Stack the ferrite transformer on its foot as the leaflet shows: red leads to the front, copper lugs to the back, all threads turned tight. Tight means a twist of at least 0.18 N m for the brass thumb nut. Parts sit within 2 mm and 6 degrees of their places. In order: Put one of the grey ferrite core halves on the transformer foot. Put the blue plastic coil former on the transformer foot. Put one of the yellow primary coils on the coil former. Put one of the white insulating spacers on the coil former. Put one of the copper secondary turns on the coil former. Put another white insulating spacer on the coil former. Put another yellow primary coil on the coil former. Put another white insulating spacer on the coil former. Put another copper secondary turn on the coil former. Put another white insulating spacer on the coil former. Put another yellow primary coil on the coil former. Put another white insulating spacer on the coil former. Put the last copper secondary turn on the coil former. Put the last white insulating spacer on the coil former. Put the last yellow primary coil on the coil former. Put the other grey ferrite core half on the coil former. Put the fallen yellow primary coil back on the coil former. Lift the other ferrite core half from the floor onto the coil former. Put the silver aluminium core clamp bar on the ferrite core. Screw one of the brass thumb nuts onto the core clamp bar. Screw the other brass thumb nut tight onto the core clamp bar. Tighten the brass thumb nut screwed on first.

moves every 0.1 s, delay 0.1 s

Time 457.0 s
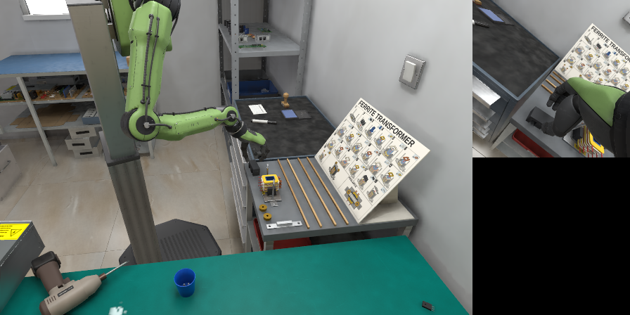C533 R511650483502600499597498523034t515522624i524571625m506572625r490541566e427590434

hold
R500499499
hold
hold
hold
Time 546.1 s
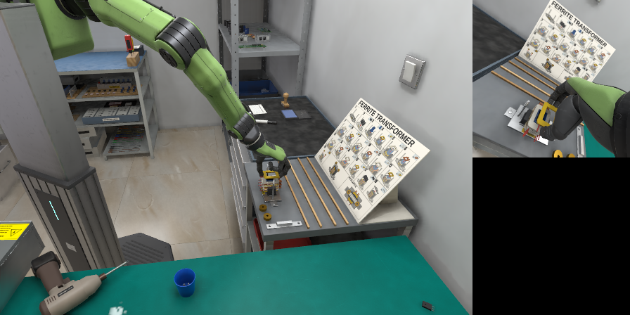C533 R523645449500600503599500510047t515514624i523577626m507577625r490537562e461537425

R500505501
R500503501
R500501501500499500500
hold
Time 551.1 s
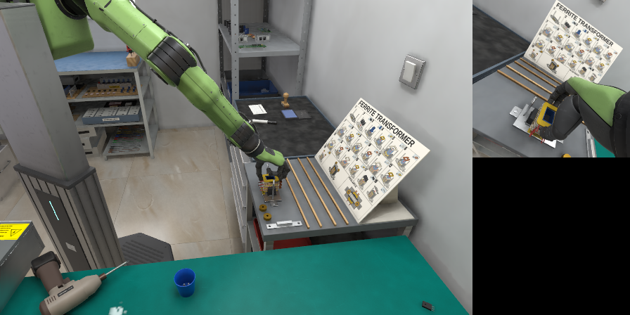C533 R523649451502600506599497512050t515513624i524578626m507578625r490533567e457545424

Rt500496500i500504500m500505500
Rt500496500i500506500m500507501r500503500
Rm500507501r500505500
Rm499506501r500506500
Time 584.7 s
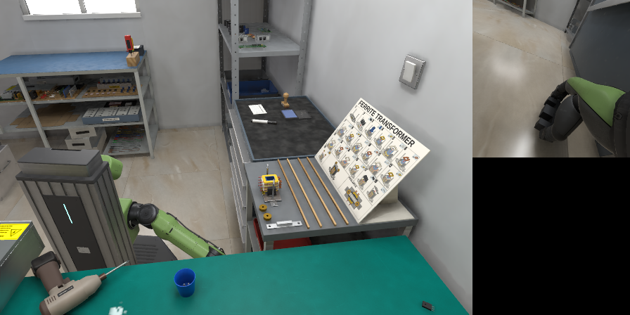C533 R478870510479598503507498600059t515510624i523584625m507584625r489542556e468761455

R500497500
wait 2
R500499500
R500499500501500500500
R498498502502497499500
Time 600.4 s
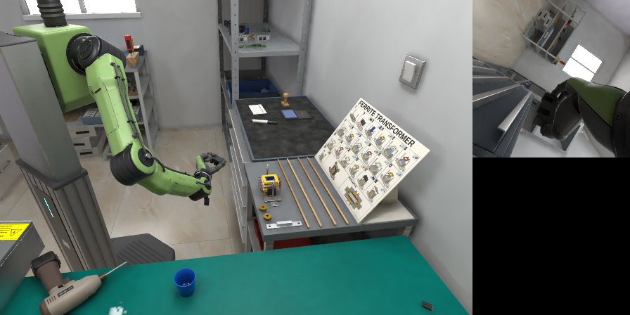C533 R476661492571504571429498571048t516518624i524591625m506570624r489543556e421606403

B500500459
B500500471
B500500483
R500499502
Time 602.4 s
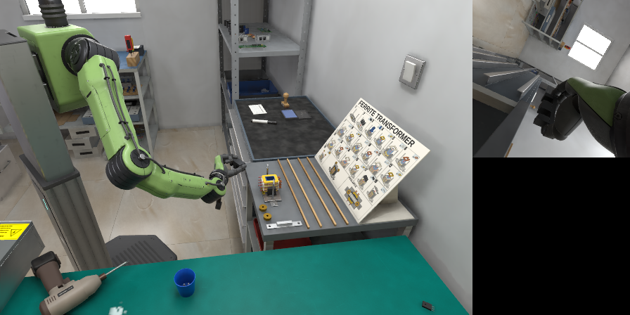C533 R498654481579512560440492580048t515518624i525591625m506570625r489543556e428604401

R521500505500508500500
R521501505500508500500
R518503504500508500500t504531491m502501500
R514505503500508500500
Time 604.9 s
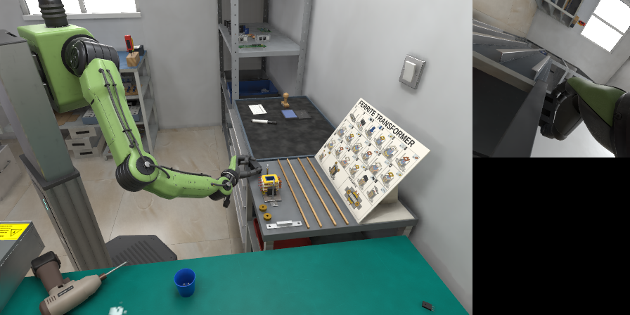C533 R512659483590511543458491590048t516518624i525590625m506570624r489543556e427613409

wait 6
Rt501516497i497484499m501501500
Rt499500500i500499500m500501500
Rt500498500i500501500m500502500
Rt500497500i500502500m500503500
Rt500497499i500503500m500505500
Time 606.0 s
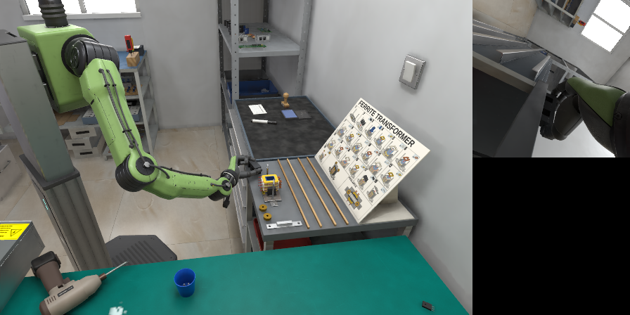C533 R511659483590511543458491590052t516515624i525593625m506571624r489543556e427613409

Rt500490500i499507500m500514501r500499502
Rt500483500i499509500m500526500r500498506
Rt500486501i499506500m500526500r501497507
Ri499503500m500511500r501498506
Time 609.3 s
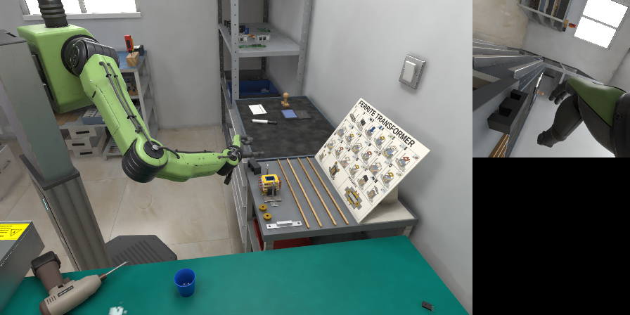C533 R515643492585530544458487590062t515508624i524585625m506585625r490540566e438599404

R517492514502522512500t500511500i500489500m500489500
R514494516505522511500t500509500i500495500m500495500
R511497519507522510500t500502500i500496500m500496500
R508499523507522511500t500503500
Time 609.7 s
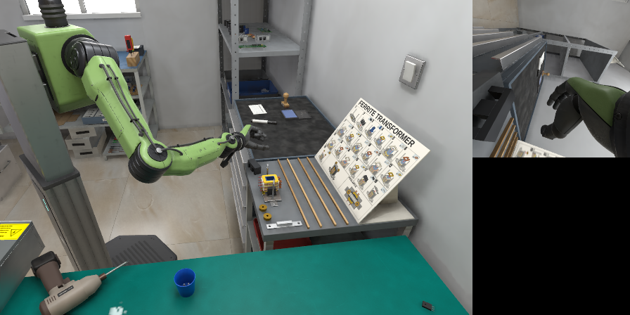C533 R521640496588542520488480597041t515519624i524574625m506574625r490540566e438605409

R504502528508521513500t501504499i500496499m500497499r500500499
R500504533507519515500t500502500i500499500m500499500r500501500
R495506538506517517500t501507499i499496500m500497500r500500499
R490507542506514519500t500499501i500501501m500501501r500500501
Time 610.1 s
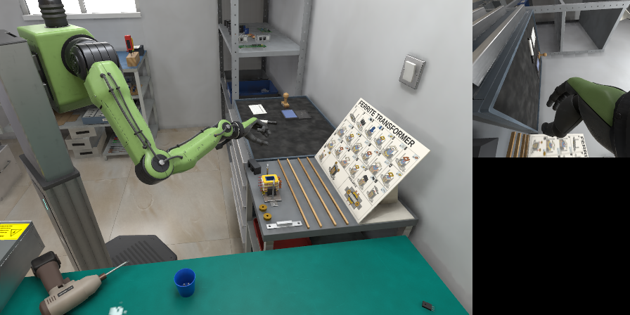C533 R523642509579561497527470592035t515522624i524571625m506572625r490540566e433625435

R485509545506511521500
R481509546505509521500
R477508546505506521500t500499500
R475507545505504520500
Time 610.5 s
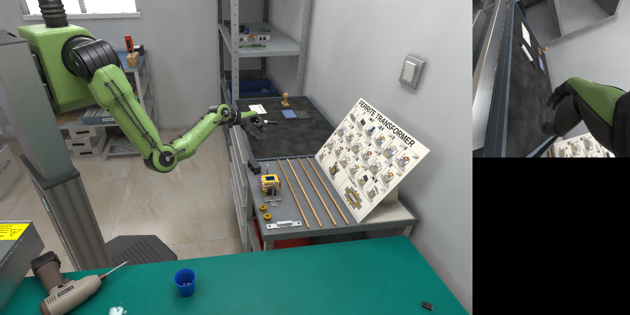C533 R515647528556582492549475583036t515521625i524572626m506573625r490540566e430631461

R473506544504503519500
R472504544504502518500
R470502543503501517500
R468500541503500516500
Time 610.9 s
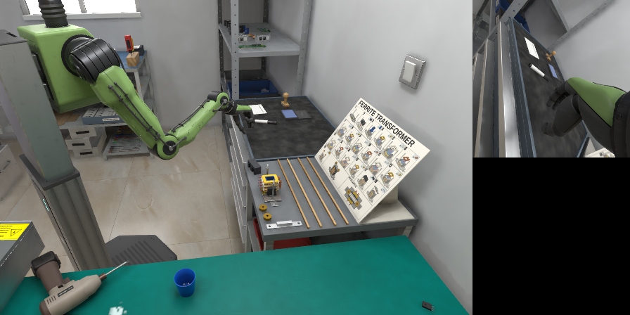C533 R503649547531595495559485579036t515521625i524572626m506573625r490540566e428629481

R468498539502499515500
R469496535501498513500
R474496528501499511500
R480497519501499508500
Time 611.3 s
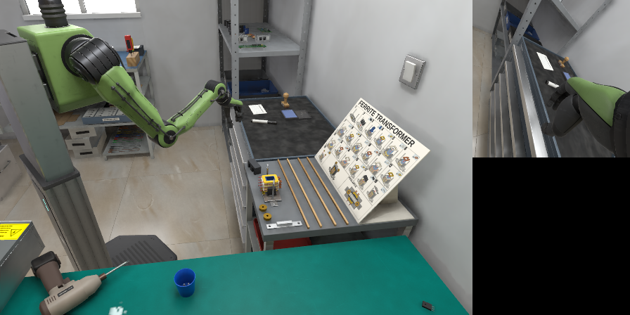C533 R489649563510599498559496580036t515521625i524572626m506573625r490540566e424626494

R489497510
hold
hold
hold
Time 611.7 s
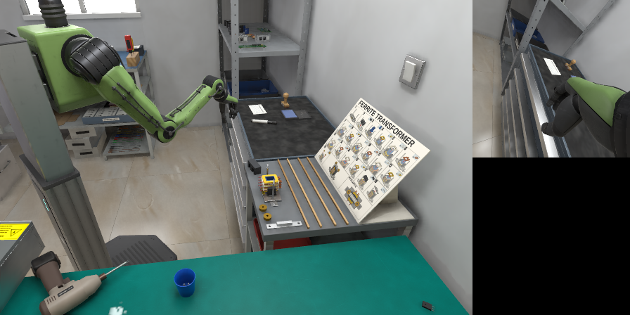C533 R485648567505600499559498581036t515521625i524572626m506573625r490540566e424625496

B500500496
B500500487
B500500473
B500500458
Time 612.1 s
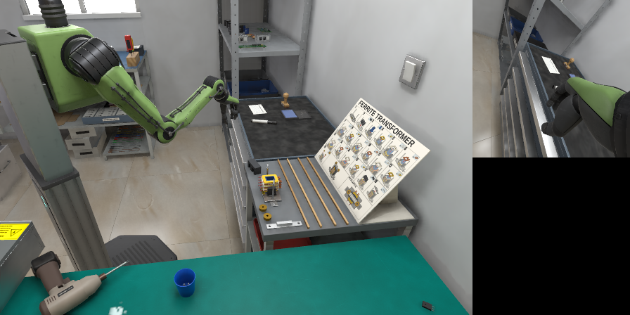C533 R488648562505600499562498578036t515521625i524572626m506573625r490540566e424625494

R501500499 B500500446
B500500437
R500500499 B500500431
B500500427
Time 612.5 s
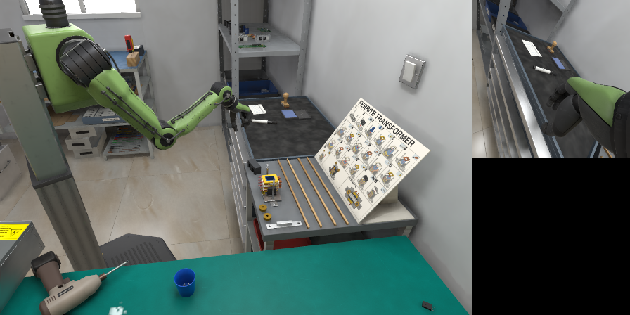C533 R501648535505600498575498566036t515521625i524572626m506573625r490540566e426625480

B500500426
B500500428
B500500433
B500500441
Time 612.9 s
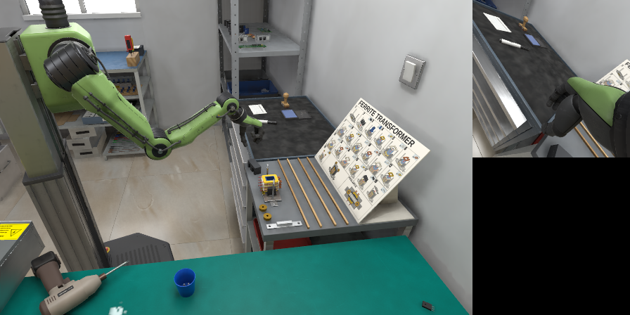C533 R510648502504600497588498548036t515521625i524572626m506573625r490540566e425625464

B500500452
B500500464
R500500501 B500500478
hold
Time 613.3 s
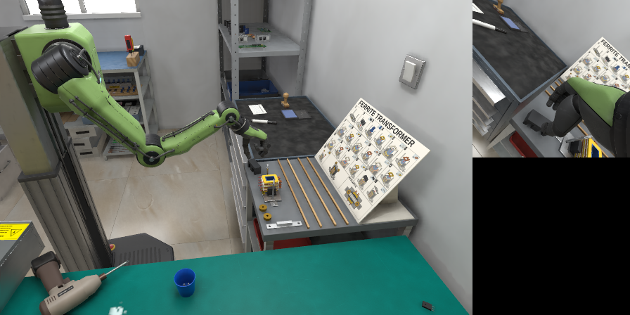C533 R512648484504600496593498538036t515521625i524572626m506573625r490540566e422625456

R500500501
hold
hold
hold
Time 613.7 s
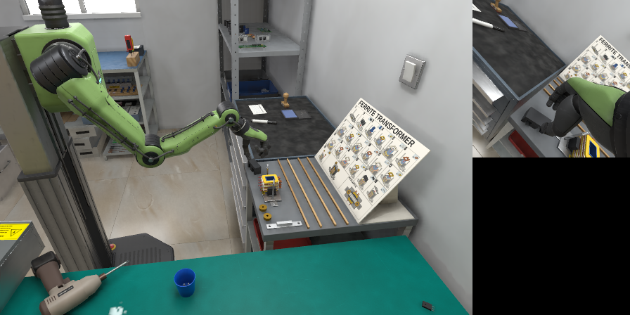C533 R512648484504600496593498538036t515521625i524572626m506573625r490540566e422625456

R500501500
R499507503
R498515504500499500500
R498519504
R499519502
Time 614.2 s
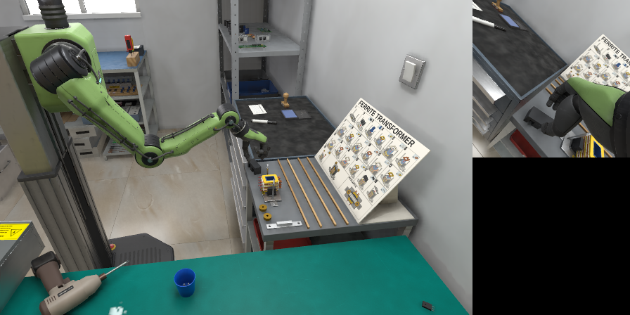C533 R511652485504600496592498539036t515521625i524572626m506573625r490540566e421626456

R500517501
R500514501
R500508500
R500503500
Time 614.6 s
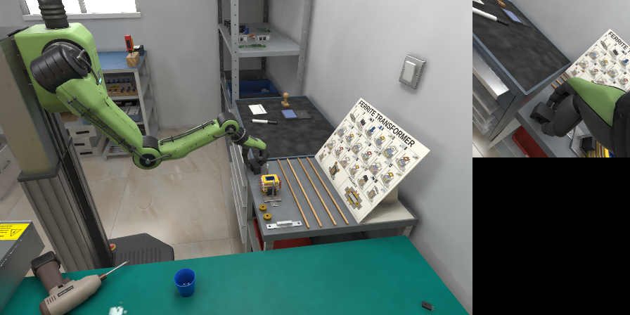C533 R511659485504600496592498539036t515521625i524572626m506573625r490540566e419627456

hold
hold
Rt500505500i500494500m500495500
Rt500506500
Rt500506500i500493500m500495500
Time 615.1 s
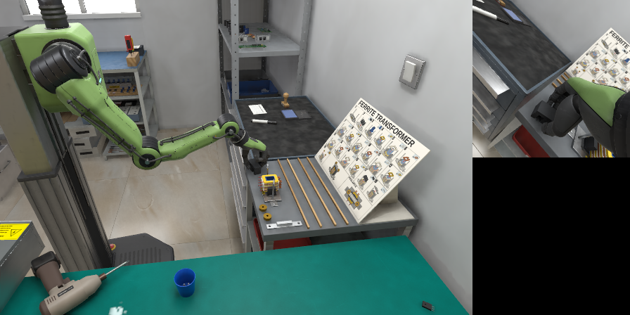C533 R511659485504600496592498539031t515524625i524569626m506570626r490540566e419627456

Rt500505500i500493500m500495500
Rt500500499i500495500m500495500
Ri500498499m500494500
Rt501514497i499492498m500496498r500500498
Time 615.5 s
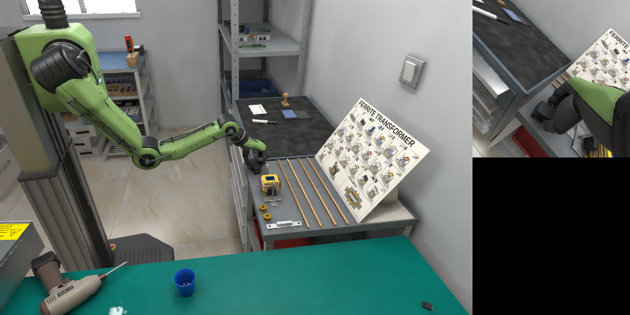C533 R511659485504600496592498538025t515525625i524564626m506565626r490540566e419627456

Rt502527492i498488496m500492496r500500497
Rt504536487i497484494m499488494r500500497
Rt504533488i497483494m499487494r500500497
Rt504533487i497482493m499486493r500500497
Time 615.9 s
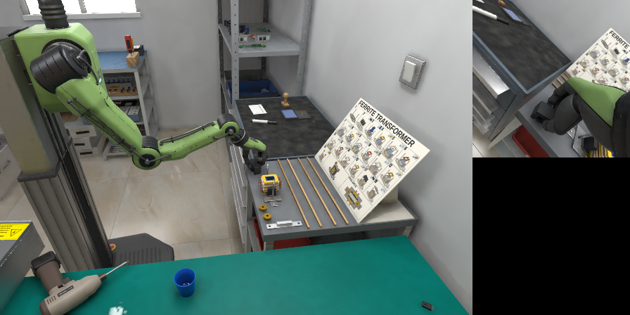C533 R511659485504600496592498539021t515528624i524563626m506564625r490540563e419627456

Rr500500497
Rr500500497
Rt504532487m499486494r500497501
Ri498485495
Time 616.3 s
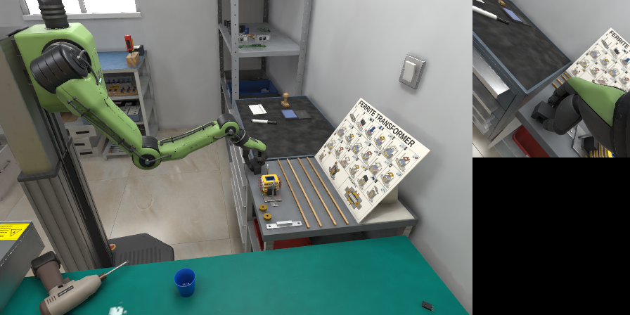C533 R511659485504600496592498539021t514528624i524563626m506564625r490540560e419627456

hold
Ri498484495r500498503
Rr500498503
Rr500498503
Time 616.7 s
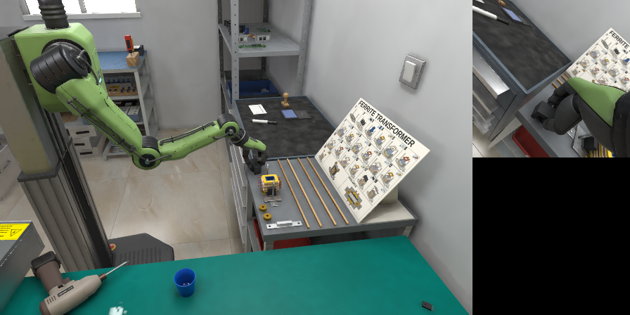C533 R511659485504600496592498539021t515528624i524564626m506565625r490536564e419627456

hold
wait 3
R500498500
R500497500
R500495500
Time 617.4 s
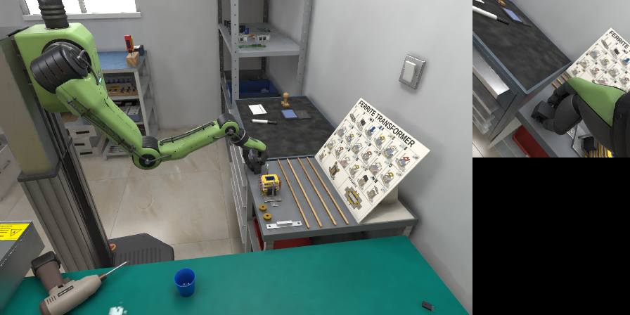C533 R511659485504600496592498539021t515528624i524564626m506565625r490535565e419627456

R500494500
R500493500
R499493500
R500494500
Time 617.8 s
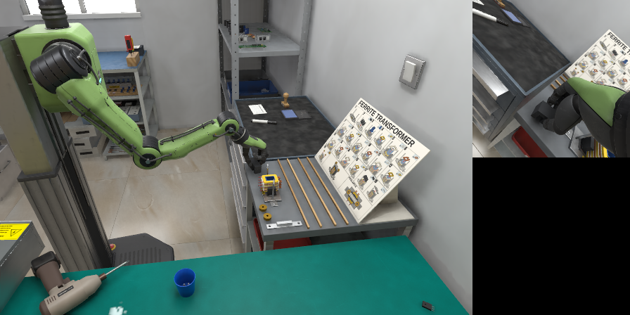C533 R511657485504600496592498539021t515529624i525564626m505565625r490535565e420627456

hold
hold
hold
R499499500499499500500
R499499500498497500500
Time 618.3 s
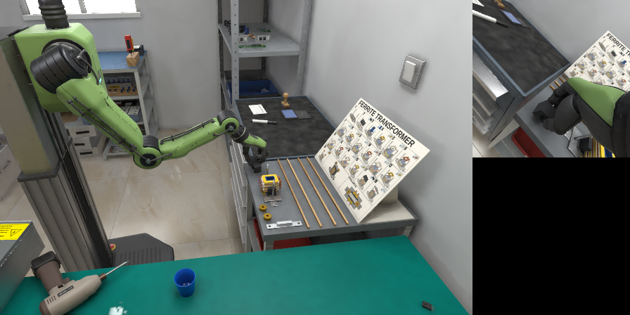C533 R511656485504600496592498539020t515529624i525563626m505565625r490535565e420627456

R500500501497496500500
R501500501496495500500
R501500500496494499500
R500499500496494499500
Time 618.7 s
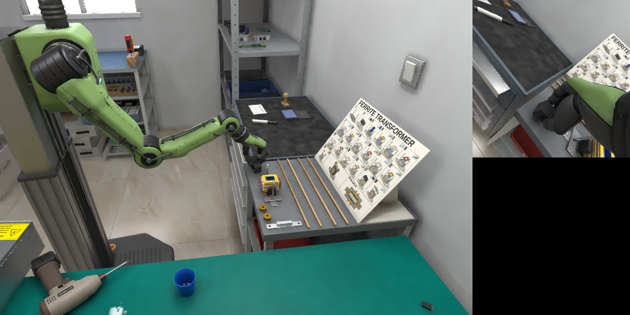C533 R511656485504600492589500545020t515529624i525563626m505565625r490535565e421626457

R500500500496495500500
R501500500496495500500
R500500500496494500500
R500500500496494499500
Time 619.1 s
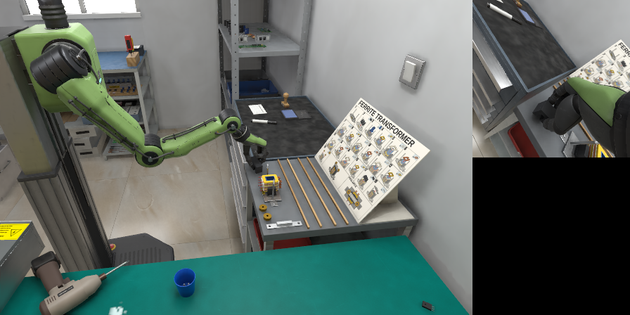C533 R512657485506599486585502552020t515529624i525563626m505565625r490535565e422625457

R500500500497496499500
R500500500498497500500
R500502500
R500504500
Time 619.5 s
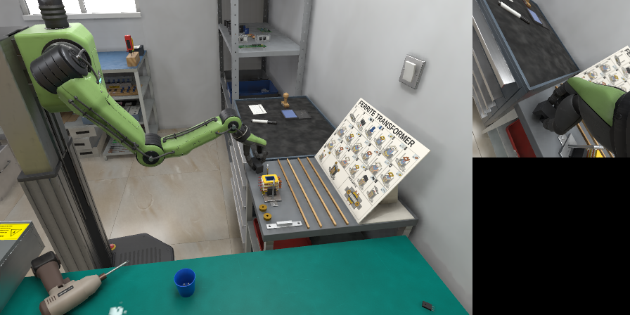C533 R512657485507598483582504557020t515529624i525563626m505565625r490535565e422625458

R500504500
R500503500
hold
hold
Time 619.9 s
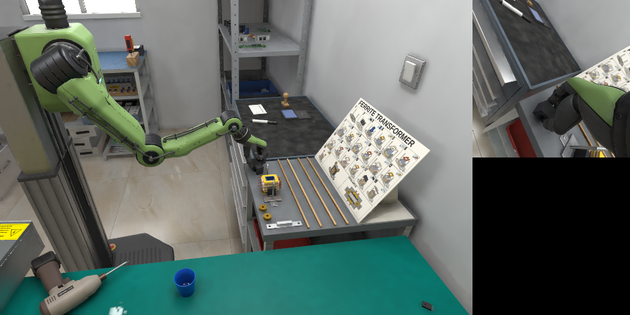C533 R512659485507598483582504557020t515529624i525563626m505565625r490535565e422625457

hold
R500500500t502516495i498492498m500492497r500499501
Rt500499500i500499500m500499500r500500501
Rt500499500i500501500m500501500r500500499
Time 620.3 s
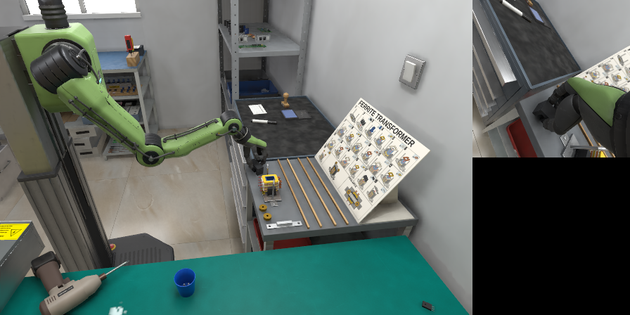C533 R512659485507598483582504557021t515528624i525564626m505565625r490534566e422625457

Rt500498500i500503500m500503500r500501499
Rt500498500i500504500m500504500
Rt500494500i500509499m500508500r500501500
Rt500494500i499507499m501505500r500503501
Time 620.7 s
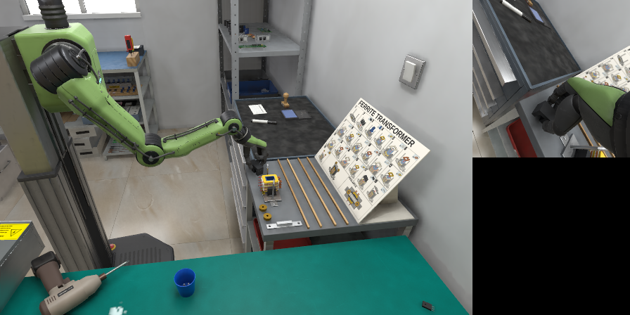C533 R512659485507598483582504557030t515524624i525569626m505570626r490535565e422625457

Rt500497500i499504499r500504501
hold
Ri499499500r500502500
hold
Rr500501500
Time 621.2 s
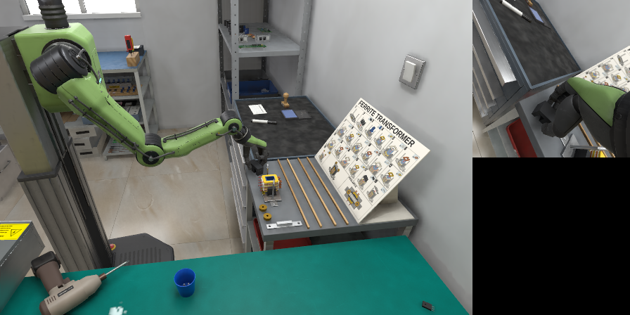C533 R512659485507598483582504557037t515521624i523572625m506573626r490540566e422625457

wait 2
R500498499502502499500
R500496498503505498500
R500496497504506498500
R501496498504506498500
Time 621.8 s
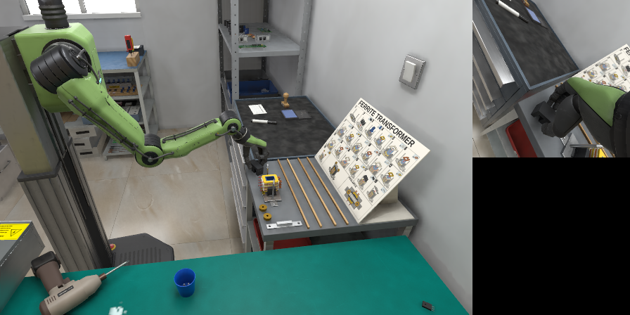C533 R512658484508599485585501553037t515521624i523572625m506573626r490540566e421626457

R501498499503504499500
R500501500
hold
hold
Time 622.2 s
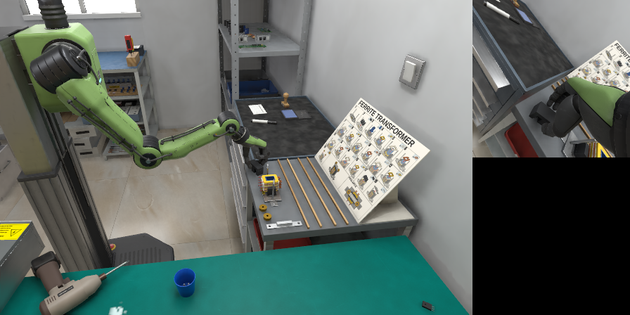C533 R512657484509599489587498549037t515521624i523572625m506573626r490540566e420627456

hold
Rt500505500i500495500m500494500
hold
Rt500505500i500495500m500494500
R500500500t500504500i500494500m500494500
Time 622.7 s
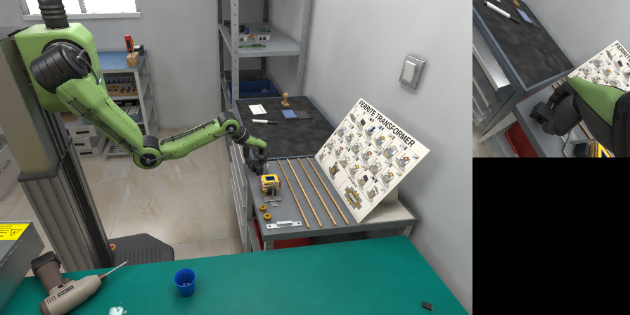C533 R512657484509599488587498549027t515526624i523568626m506567626r490540566e420627456

Rt500504500m500499500
Rt500501500i500499500m500498499
Rt501514496i499494498m500493497r500500499
Rt503526491i498488496m500487495r500500497
Rt504533486i498484494m499483492
R500500500i498484494r500500497
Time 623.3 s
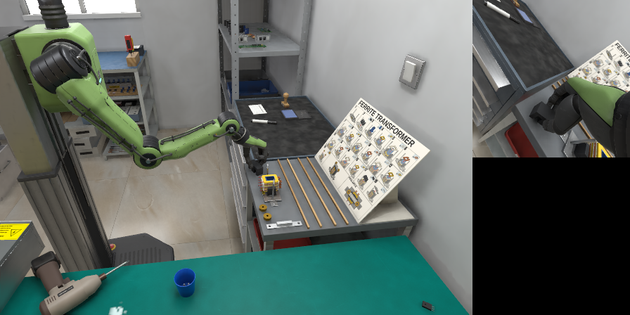C533 R512658484509599488587498549022t515528624i523565625m507565625r490540564e420627456

Rt503532487i498483494m499483493r500500497
hold
Rr500500497
hold
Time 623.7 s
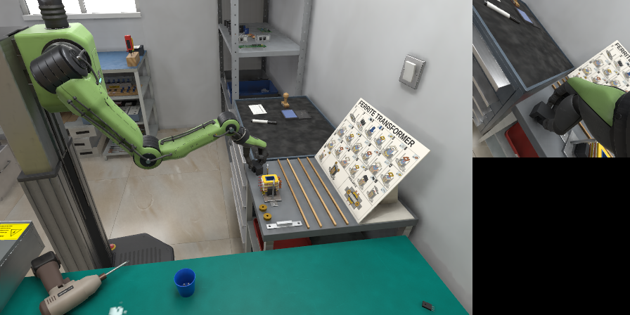C533 R512658484509599488587498549021t515529624i524565625m507565625r490540561e420627456

Rr500501497
Rr500497503
Rr500497503
hold
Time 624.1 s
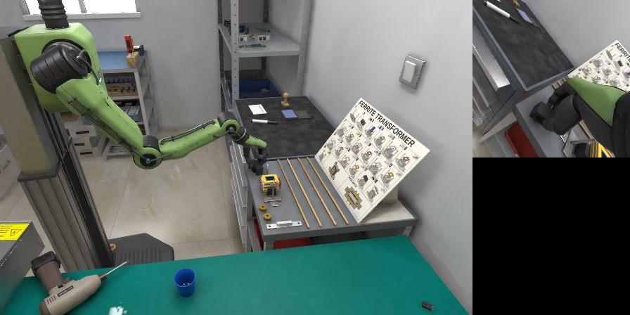C533 R512658484509599488587498549021t515529624i524565625m507565625r490539560e420627456

Rr500498503
Rr500498503
Rr500498503
hold
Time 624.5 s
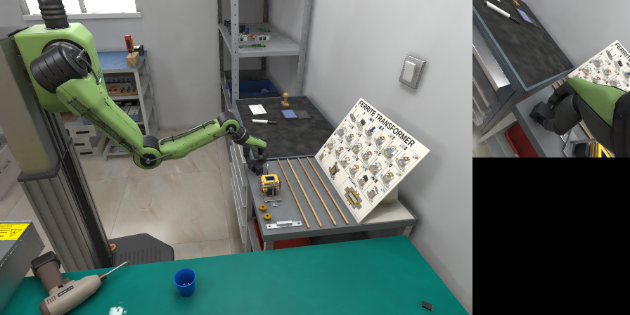C533 R512658484509599488587498549021t515529624i524565625m507565625r490535565e420627456

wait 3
R500499500
R500498500
R500496500
R501494500
R502493501
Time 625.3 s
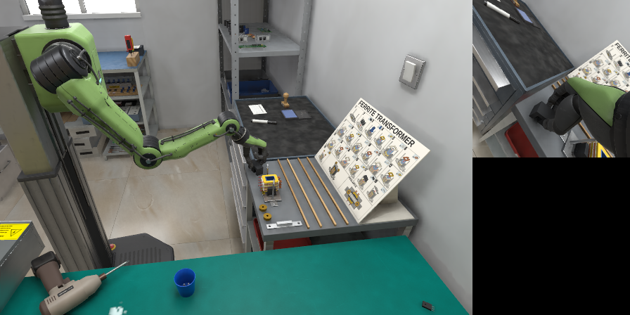C533 R512657484508599488587498549021t515529624i524565625m507565626r490535565e421626456

R502493501
R502494501
R502495500
R501497500
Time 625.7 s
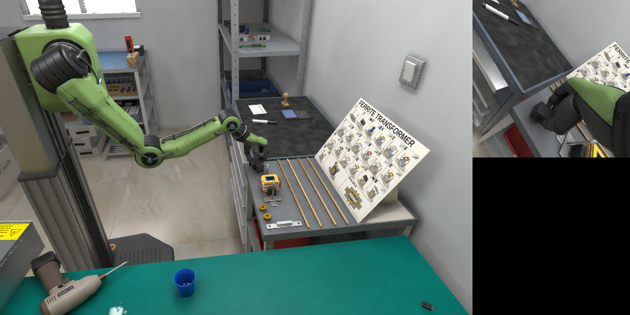C533 R513654484509599488587498549021t515529624i524565625m507565626r490535565e422626456

hold
hold
R501497499
R501494498
R502491497500501500500
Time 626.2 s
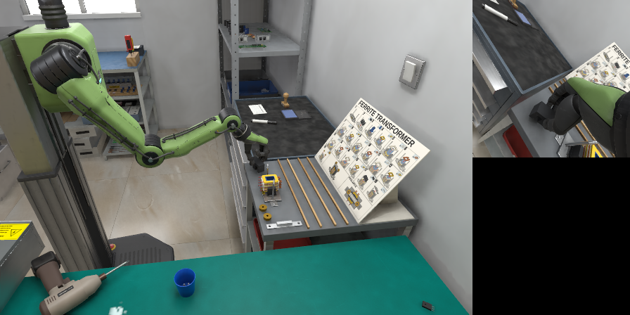C533 R514654484509599488587498549021t515529624i524565625m507565626r490535565e422625456

R502489496500502500500
R503488496500502500500
R503488496500502500500
R503489496500502500500
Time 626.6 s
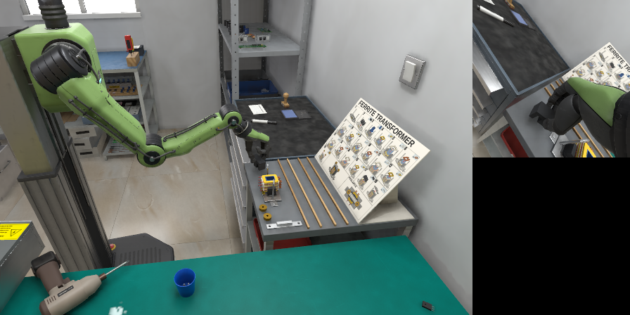C533 R515649482508599488588498547021t515529624i524565625m507565626r490535565e424624456

R502490496500502501500
R501492497
R501494498500501500500
hold
